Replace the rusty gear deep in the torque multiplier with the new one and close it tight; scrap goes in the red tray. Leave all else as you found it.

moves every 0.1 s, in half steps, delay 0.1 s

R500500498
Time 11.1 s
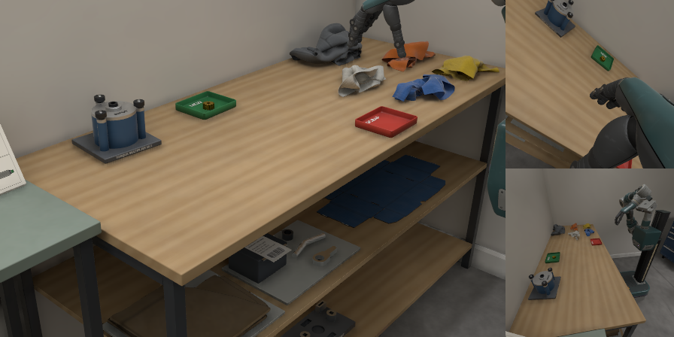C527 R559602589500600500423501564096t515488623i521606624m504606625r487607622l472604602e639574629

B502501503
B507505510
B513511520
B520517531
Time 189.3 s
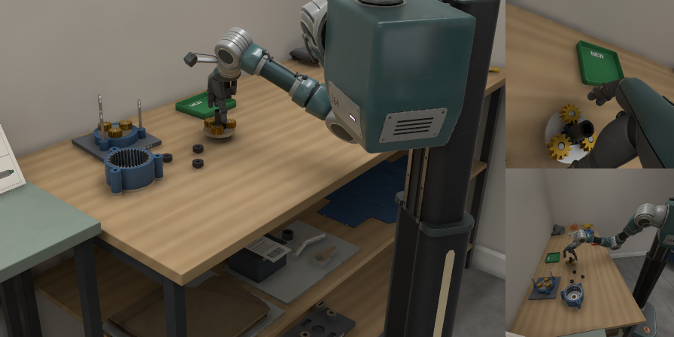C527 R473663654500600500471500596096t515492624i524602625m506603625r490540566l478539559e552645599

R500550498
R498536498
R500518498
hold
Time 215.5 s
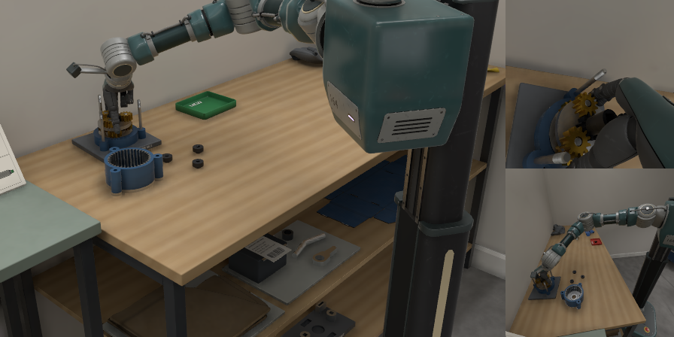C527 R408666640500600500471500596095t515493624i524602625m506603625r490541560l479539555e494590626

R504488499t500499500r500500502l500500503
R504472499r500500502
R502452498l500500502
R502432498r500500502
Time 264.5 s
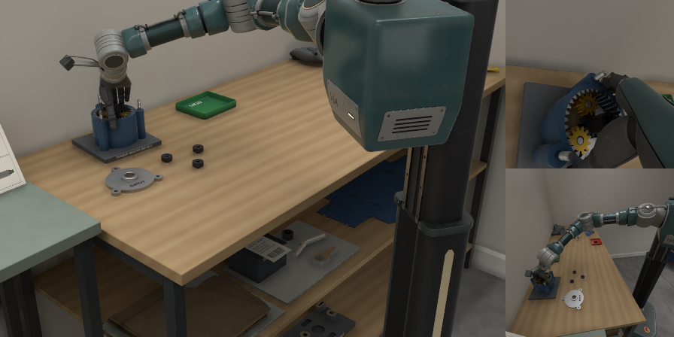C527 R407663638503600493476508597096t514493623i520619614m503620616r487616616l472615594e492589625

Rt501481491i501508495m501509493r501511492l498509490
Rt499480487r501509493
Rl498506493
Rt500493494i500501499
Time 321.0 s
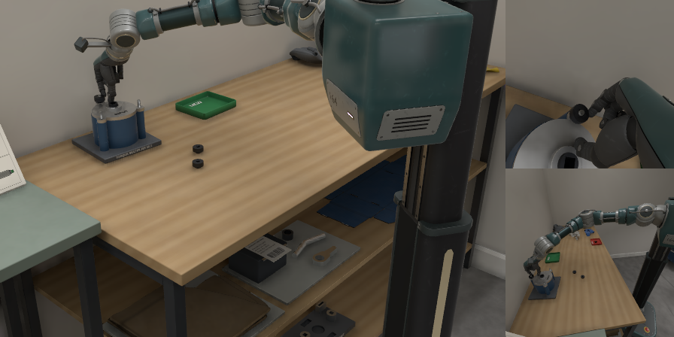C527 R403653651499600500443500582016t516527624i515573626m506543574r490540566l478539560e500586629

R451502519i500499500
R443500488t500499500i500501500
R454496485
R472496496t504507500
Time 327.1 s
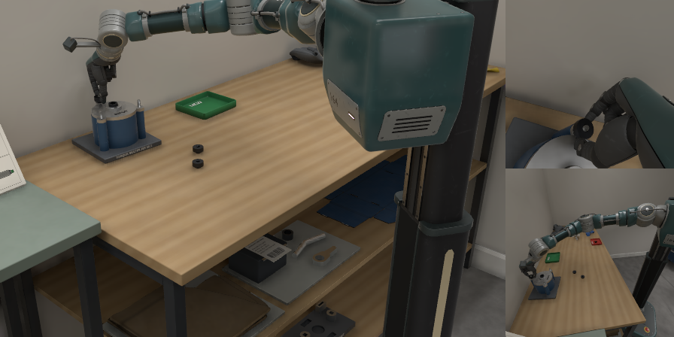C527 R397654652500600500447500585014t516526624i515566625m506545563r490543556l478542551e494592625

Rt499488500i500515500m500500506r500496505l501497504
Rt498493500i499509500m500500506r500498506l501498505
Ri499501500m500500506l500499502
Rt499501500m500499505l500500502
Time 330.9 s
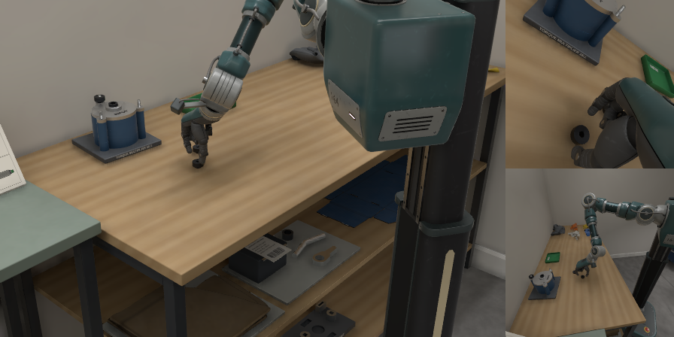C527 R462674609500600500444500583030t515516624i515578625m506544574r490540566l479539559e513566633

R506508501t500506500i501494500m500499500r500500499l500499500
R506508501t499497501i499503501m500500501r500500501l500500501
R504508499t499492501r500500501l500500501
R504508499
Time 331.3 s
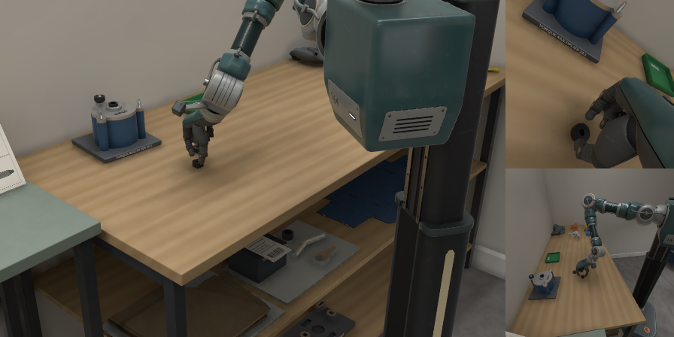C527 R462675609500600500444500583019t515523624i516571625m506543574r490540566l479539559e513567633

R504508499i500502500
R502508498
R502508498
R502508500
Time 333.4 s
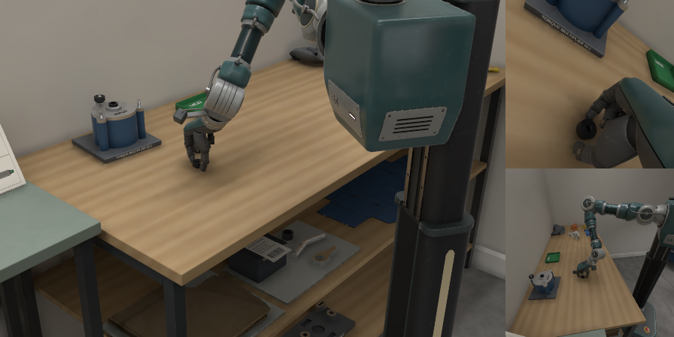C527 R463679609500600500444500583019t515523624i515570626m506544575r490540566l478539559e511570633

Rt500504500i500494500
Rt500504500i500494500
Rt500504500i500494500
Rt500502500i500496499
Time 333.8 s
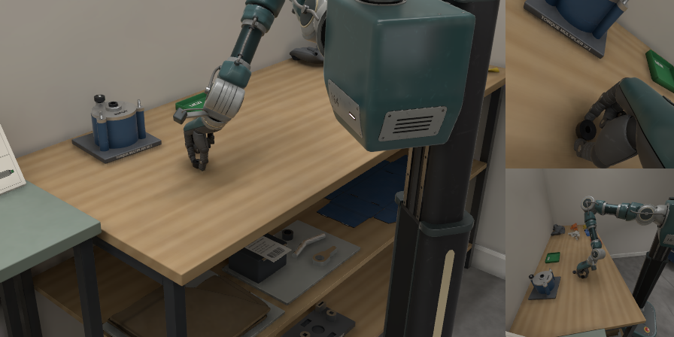C527 R463679610500600500444500583014t515526625i515566626m506544575r490540566l478539559e511570633

Rt500507498i501491497m500500498r500500498l500500499
Rt501513496i502486495m500500497r500500497l501500497
R502500498t501515496i502486495m500500497
Rt501515496i502486496m500500497r500500497l501501497
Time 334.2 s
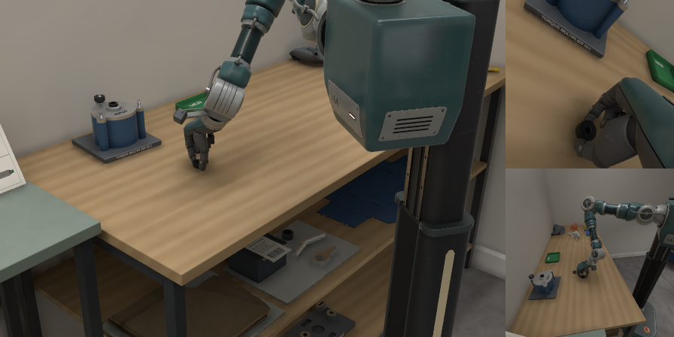C527 R463680609500600500444500583012t515526624i515563625m506544572r490540564l479539558e511570633

Rm500500497r500500497
Rm500500497l500500498
Rm500500497r500500497l500500498
R500490500
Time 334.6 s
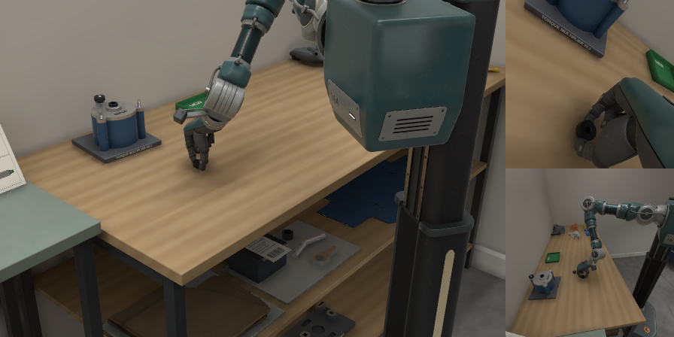C527 R463680609500600500444500583012t515526624i515563625m506544569r490540561l479540555e511570633

R500468500m500500497r500501497l500501498
R491446507
R473434522m500500497r500501498l500501498
R457430536
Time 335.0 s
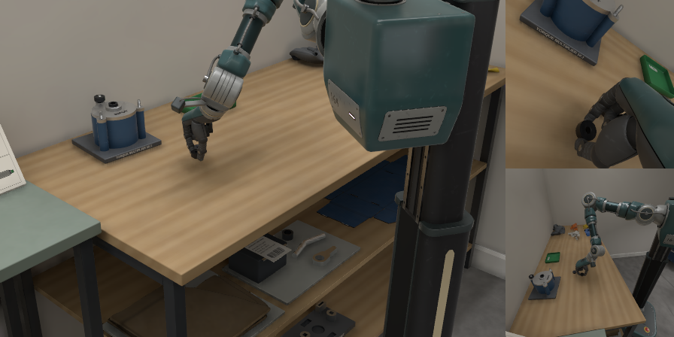C527 R461672611500600500444500583012t515527624i515564625m507544566r490541558l479541553e513565633

R445432547m500501497r499501498l500501499
R440436552
R436438554500498500500
R436438554
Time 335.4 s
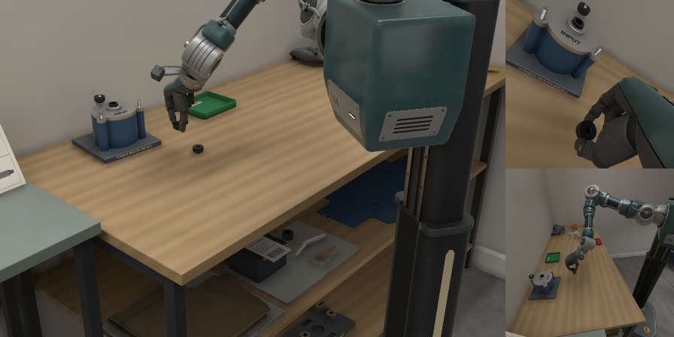C527 R449658622500600500444500583013t515527624i515564625m507545563r490542556l478542551e518556632

R438440556500500500500
R436444556
R433452557
R436466554
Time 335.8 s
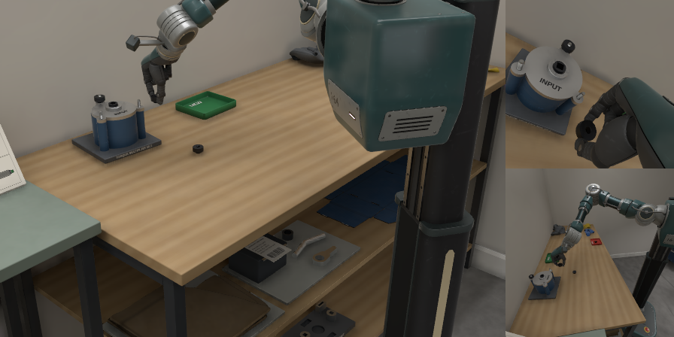C527 R434646634500600500443500582013t515527624i515564625m507545563r490542556l478542551e519554631

R447486545
R463506533
R479522517
R493526505
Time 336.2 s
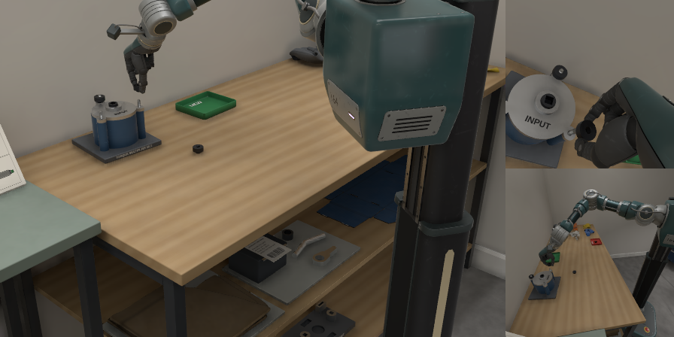C527 R423644643500600500443501582013t515527624i515564625m507545562r490542556l478542551e515561632

R500516500
hold
hold
hold
hold
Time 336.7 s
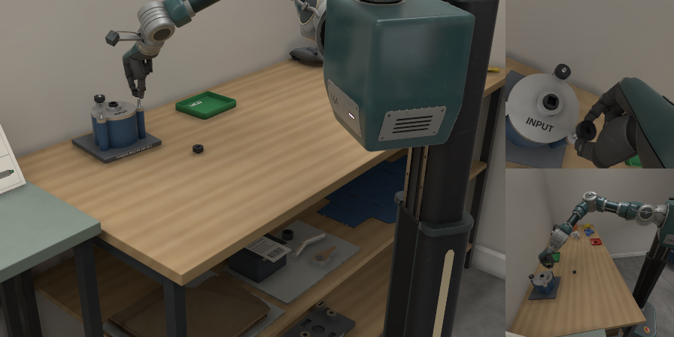C527 R422648644500600500443500582013t515527624i515564625m507545562r490542556l478542551e513564632

R504500499
R504502499
R504502501
R502504500
R502504500
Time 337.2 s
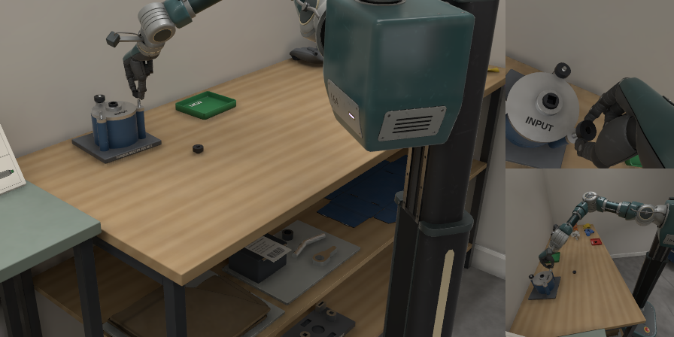C527 R423648644500600500443500582013t515527624i515564625m507545562r490542556l478542551e513564632

R504506499
R504506499
R502508498
R502508498
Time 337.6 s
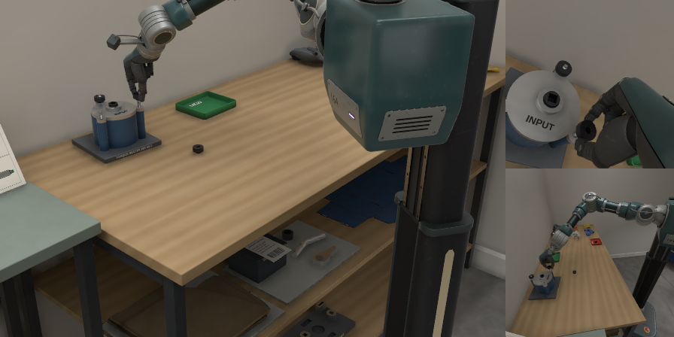C527 R423650644500600500443500582013t515527624i515564625m507545562r490542556l478542551e513565632

R503508496
R503506496
R502506498
R502508498
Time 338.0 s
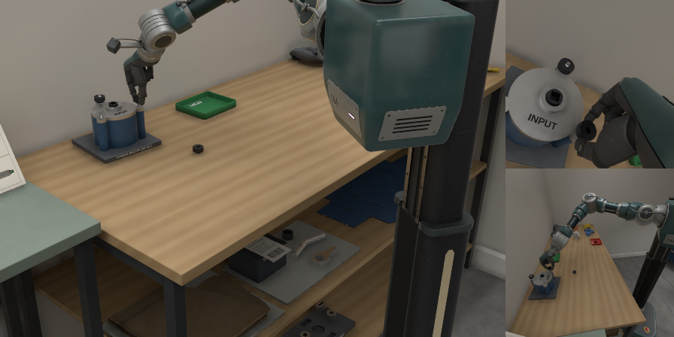C527 R423652644500600500443500582013t515527624i515564625m507545562r490542556l478542551e512566632

R502508498
R502506498
R502506498
R502506498
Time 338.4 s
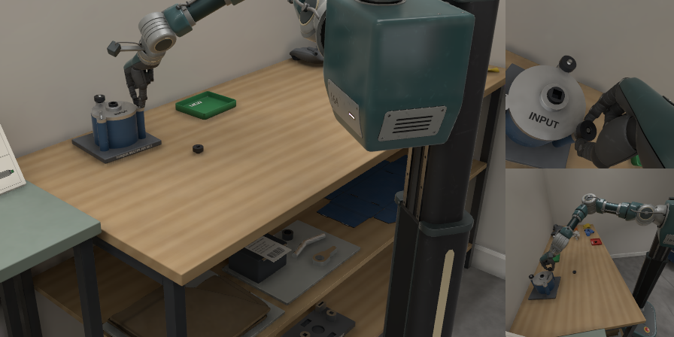C527 R423654644500600500443500582013t515527624i515563625m507545562r490542556l478542551e511567632

R502498498
hold
hold
hold
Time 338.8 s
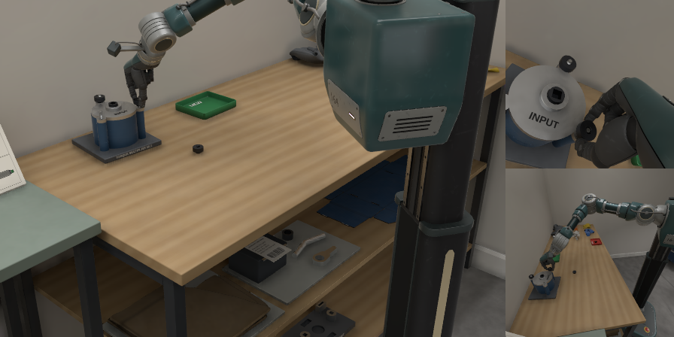C527 R423654644500600500443500582014t515526624i515564626m507545562r490543556l478542551e511567632

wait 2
Rt502512497i502489497r500501500
Rt501505499i501496499
Rt500499500i500501500r500499500
Rt500499500r500499500
Rt500498500i500502500
Rt500498500i500502500
Rt500497500i500503500
Ri500503500m500500501
Rt501500500i500503500m500499505r500499502l500498504
Rm500499506r500499506l500499503
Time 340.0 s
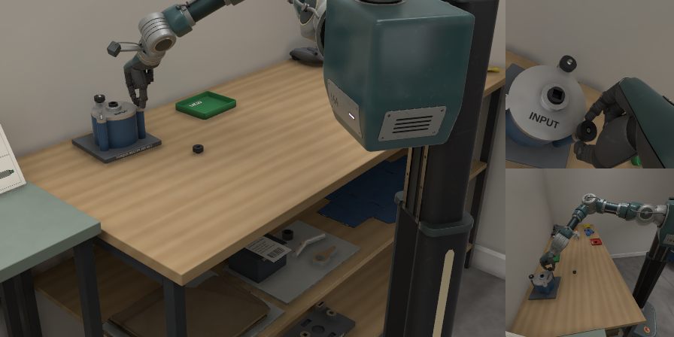C527 R423654644500600500443500582019t514522624i515568626m507545563r490541556l478542551e511567632

Rt500501500m500500506r500499505l501497504
R505496497m500500506l501499504
R505494493m500500502r500500502l501499504
R495494477m500500502r500500502
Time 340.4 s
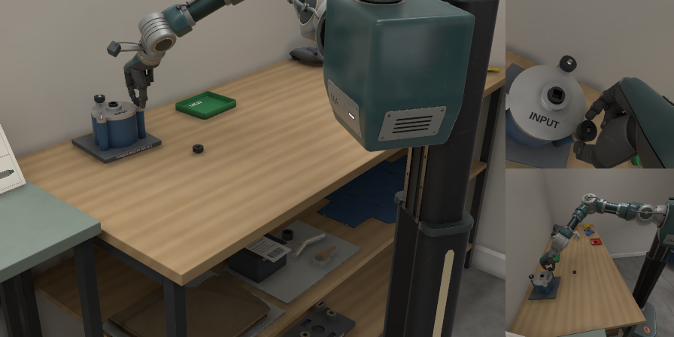C527 R423654644500600500443500582019t515523624i515570626m507544570r490540562l479539556e512567632

R487496464m500500502r500500502
R513500482r500500502l500500501
R549500509r500500502
R559498512m499500501r500500502
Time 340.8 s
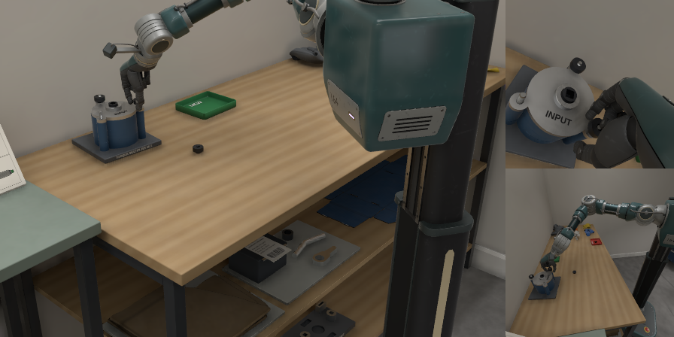C527 R422653639500600500443500582019t515523624i515571626m507544573r490540564l479539559e511567632

R550500501
R512498518i500487498
R471498548i500489498
R445500535i500496499
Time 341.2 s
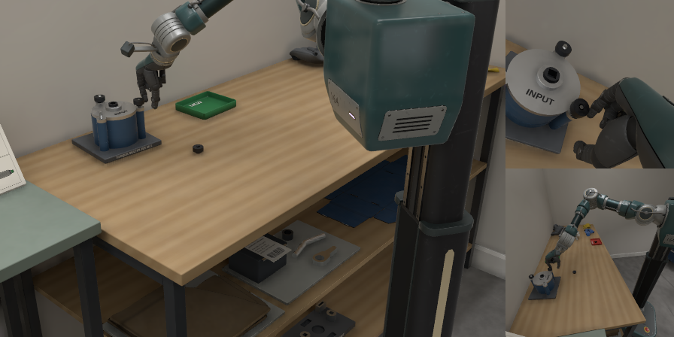C527 R431653642500600500443500582021t515523624i515574626m506544574r490540566l478539559e515560632

R438502497i500501500
R447500487m500500501
R462498497500500502500t509508500i500502501
R495498479t508514500
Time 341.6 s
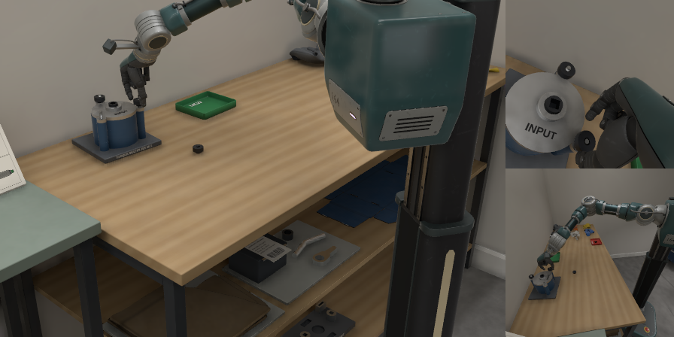C527 R419653646501600499443501582029t510512625i515569625m506544574r490540566l478539559e509571632

R529498450t504513499
R558496464t500504500
R571494500t498499500
R559496508t498497500
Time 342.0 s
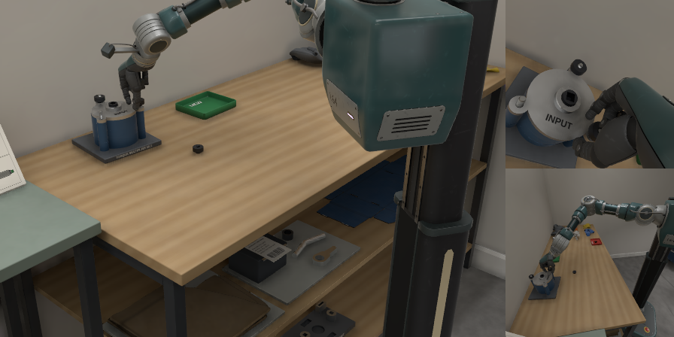C527 R420654640500600499443501582016t518526624i515571626m506544574r490540566l478539559e511567632

R545500498i499490499
R508500517t499499500i500488498
R471498548i500490498
R445500535i500497499
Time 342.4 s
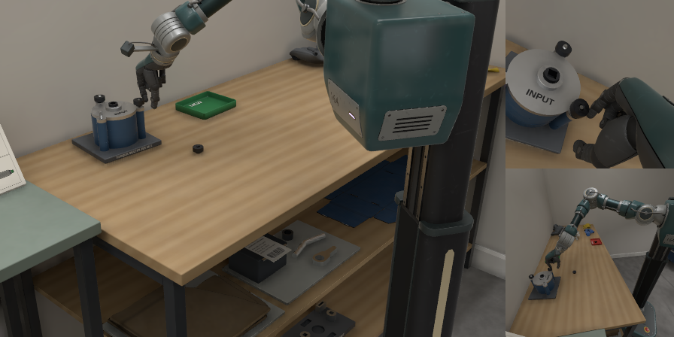C527 R430653643500600500443500582019t516524624i515571626m506544574r490540566l478539559e515560632

R436500497i500501500
R447498487i500502501
R460498496t509508500i500502501
R493498479t507513499
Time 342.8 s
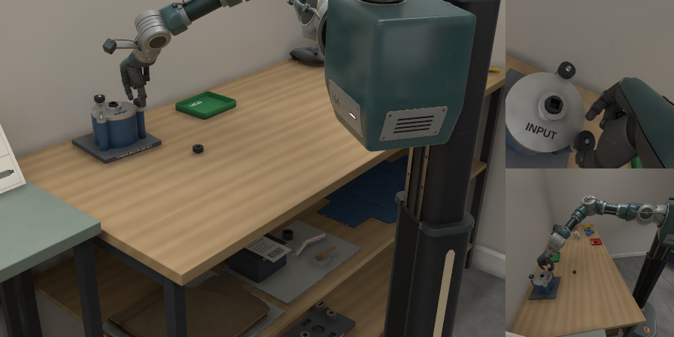C527 R420653646501600499443501582028t508514625i515569625m506544574r490540566l478539559e509571632

R529498450t503513499
R560496464t500504500
R571496500t499499500
R557498508t498497500
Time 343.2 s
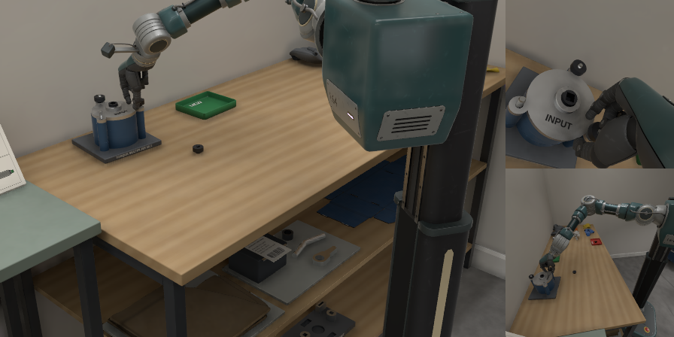C527 R422653640500600500443500582016t517526624i515571626m506544574r490540566l478539559e511567632

R545500498i499490499
R508498517i500488498
R471498548i501490498
R445500535i500497499
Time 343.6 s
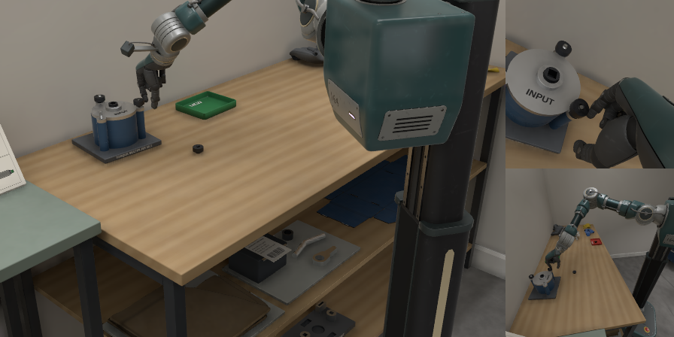C527 R430653643500600500443500582019t515524624i515571625m506544574r490540566l478539559e514559632

R438502497i500501500
R447500487i500502501
R460498494t508508500i500502501
R493498479t508513499
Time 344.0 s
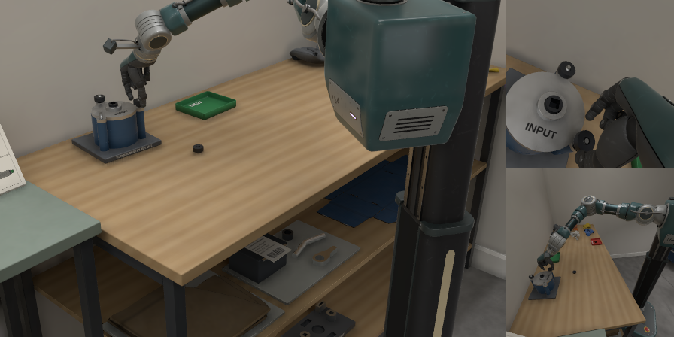C527 R419653646501600499443501582029t510513625i515569625m506544574r490540566l478539559e509570632

R529498450t503513499
R558496464t500504500
R569494500t498499500
R559496508
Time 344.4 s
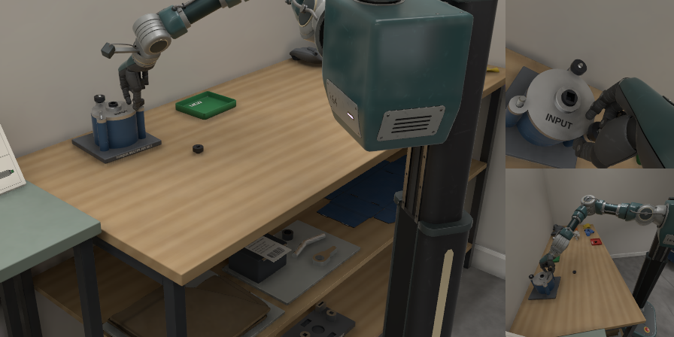C527 R422653640500600500443500582016t517526624i515571626m506544574r490540566l478539559e511567632

R545500498i499490499
R508498517i500487498
R471498548t500499500i501490498
R445502535i500497499
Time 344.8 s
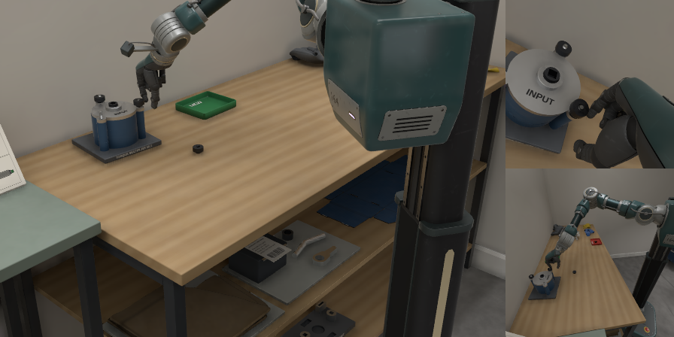C527 R430653643500600500443500582018t515524624i515571625m506544574r490540566l478539559e514559632

R438502497i500501500
R447498487i500503501
R460496496t508508500
R493498479t506513500
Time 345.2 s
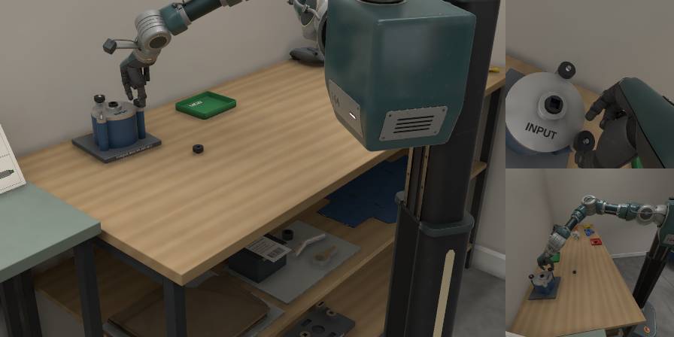C527 R419653646501600499443501582028t511513625i515569625m506544574r490540566l478539559e509570632

R530500448t502512499
R560496462t500504500
R571496500t498499500
R557498510t498497500
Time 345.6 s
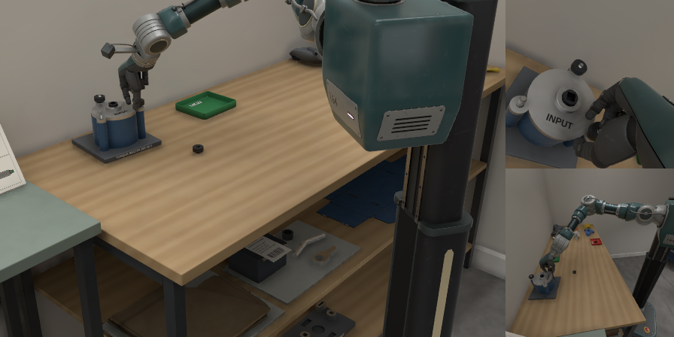C527 R420654640500600499443500582016t517526624i516570625m506544574r490540566l478539559e511566632

R544500500i499490499
R510498518i500487499
R471498548i501489499
R447502535i500496499
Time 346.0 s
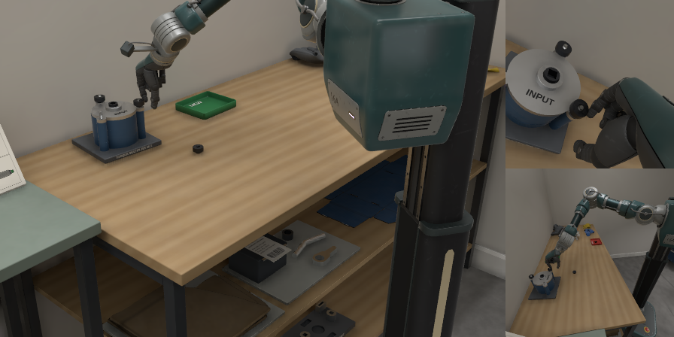C527 R430653643500600500443500582019t515524624i515572626m506544574r490540566l478539559e514559632

R436502497i500501500
R447498487
R460498496t508508500i499502500
R493498491t507513499
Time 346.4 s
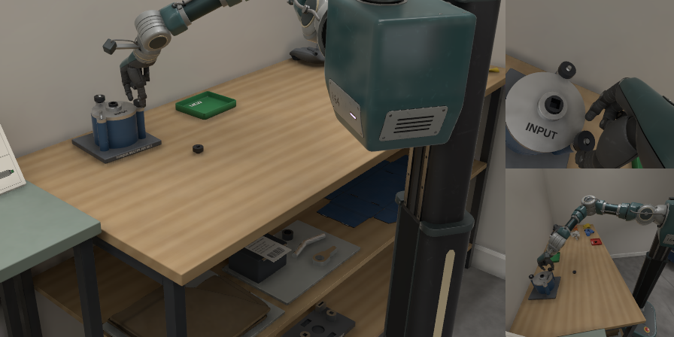C527 R419653646501600499443501582029t510513625i516569625m506544574r490540566l478539559e509570632

R528498472t503513499
R542496476t501506499i500501500
R535494497t499500500
R519498507t498497500
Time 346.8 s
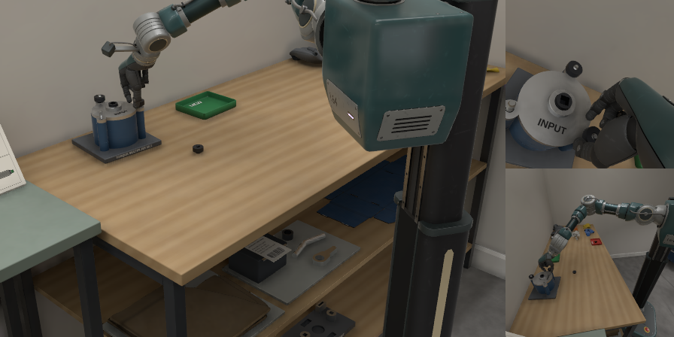C527 R421654643500600500443500582015t517527624i515570625m506544574r490540566l478539559e510567632

hold
hold
hold
hold
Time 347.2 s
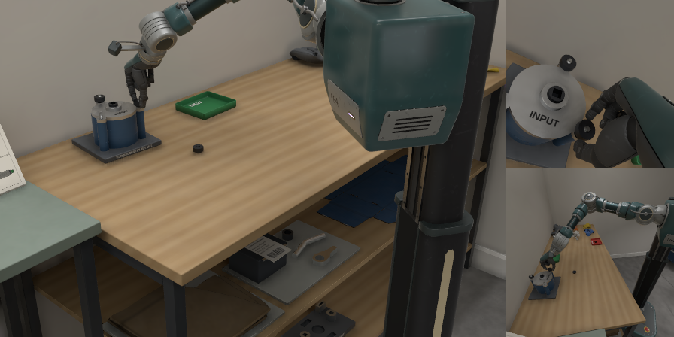C527 R423654644500600500443500582018t515524624i515570625m506544574r490540566l478539559e511565632

hold
hold
R505498497
hold
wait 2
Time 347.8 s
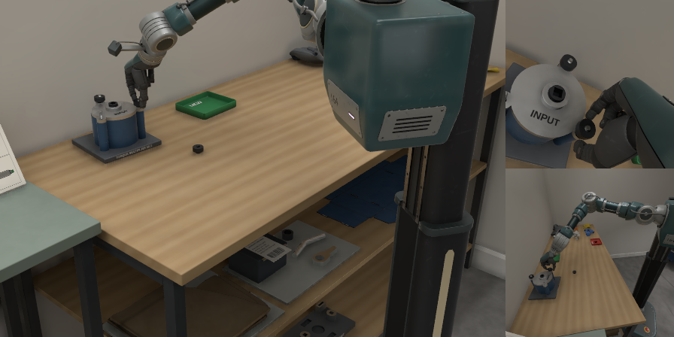C527 R423653643500600499443500582018t515524624i515570625m506544574r490540566l478539559e511565632

R491498479
R487498464
R517498482
R551498509
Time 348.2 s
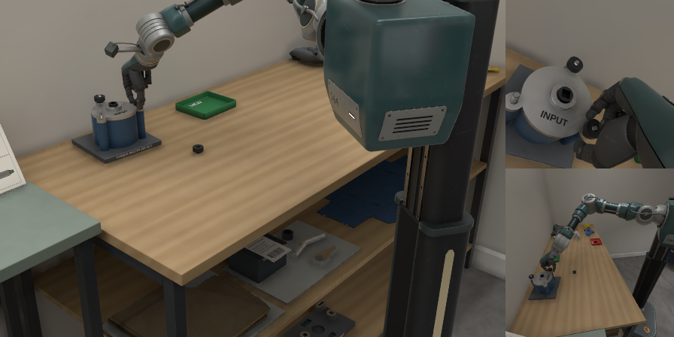C527 R422653640500600500443500582019t515524624i515571625m506544574r490540566l478539559e510567632

R559498510
R548500503i499490499
R509498519i500485499
R469498548i501489499
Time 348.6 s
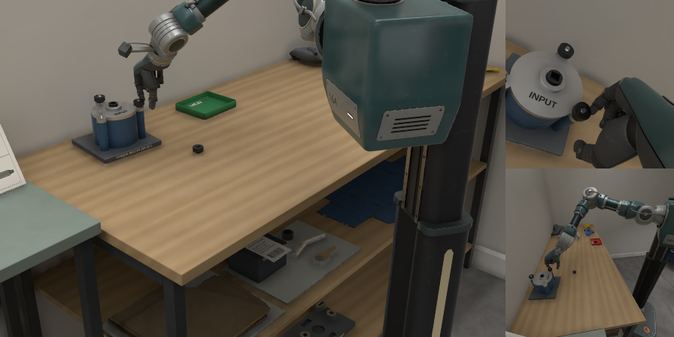C527 R430653641500600500443500582021t515524624i514576626m506544574r490540566l478539559e514558632

R443502530i500497500
R436502495i500502500
R449498489
R466496497t507508500
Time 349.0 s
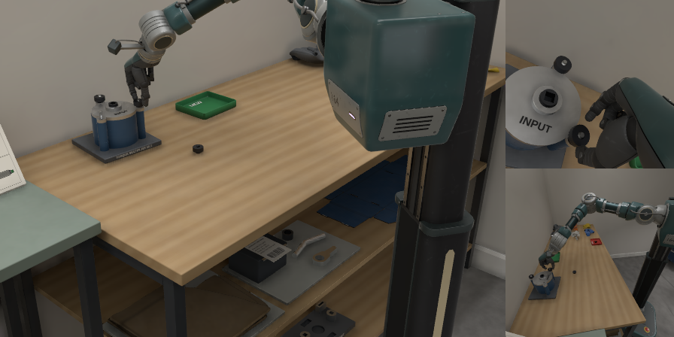C527 R423654647501600499443501582021t511519624i515568625m506544574r490540566l478539559e510567632

R499498476t504511499
R534498448t502509499
R561496466t500503500
R570496502t499499500
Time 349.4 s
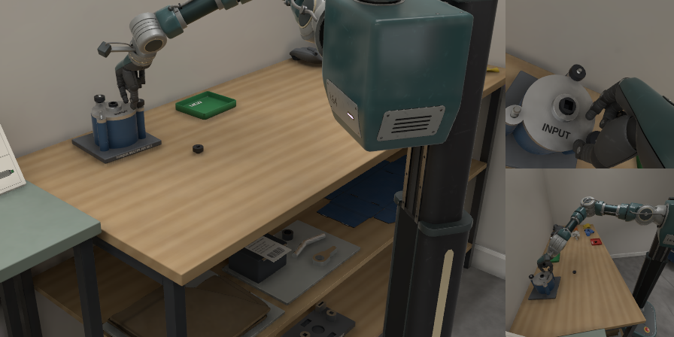C527 R419654641500600499443501582017t516525624i515570625m506544574r490540566l478539559e509569632

R557498508
R544502500t499498500i499488499
R507500519i500485499
R469498548i501488499
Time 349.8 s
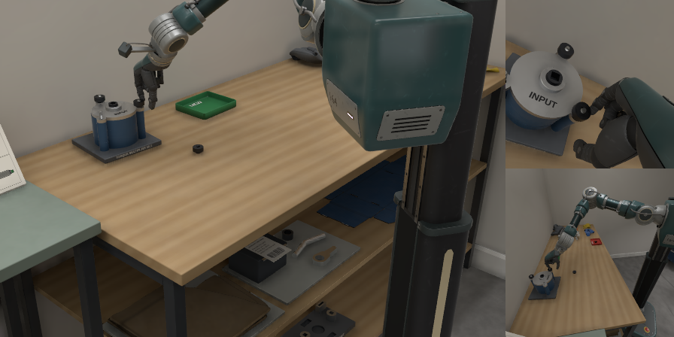C527 R430654641500600500444500583021t516524624i514577626m506544574r490540566l478539559e514558631

R443500532i500497500
R436502495i500502500
R449500489
R466498497t506508500
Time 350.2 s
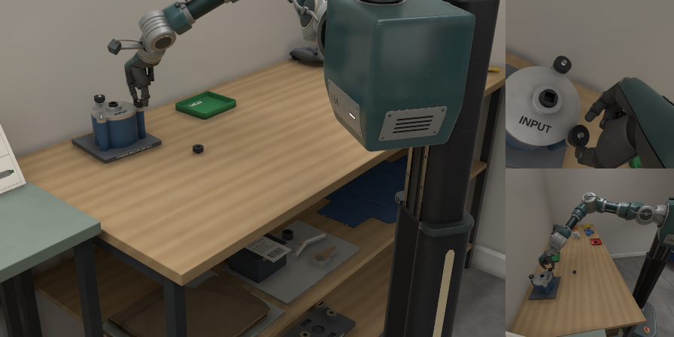C527 R423654647501600499443501582021t511519624i515567625m506544574r490540566l478539559e510567632

R499498476t504511499
R534496448t501509499i500501500
R559494466t500503500
R568496502t499499500
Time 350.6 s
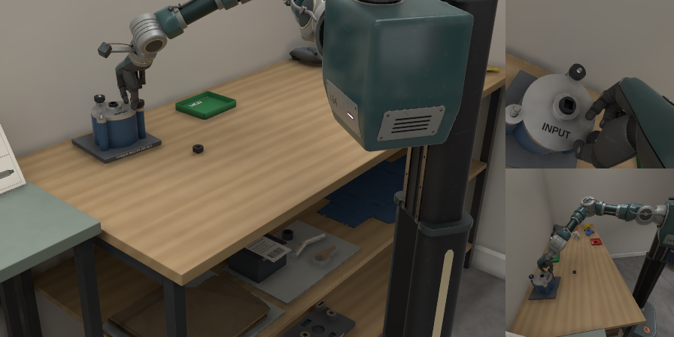C527 R419654641500600499443501582017t516525624i515570625m506544574r490540566l478539559e509569632

R559500508
R544502500t499498500i499489499
R505500519i500486499
R469498548i500488499
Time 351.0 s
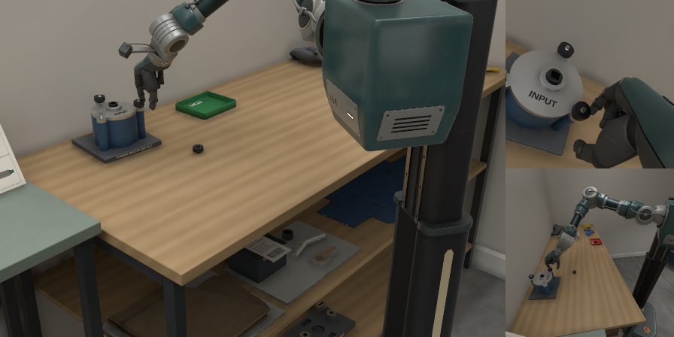C527 R431654641500600500444500583021t516524624i515577626m506544574r490540566l478539559e514557631

R443500532i500496499
R436500495i500501500
R449500489i500503500
R464498497t507508500i500503501
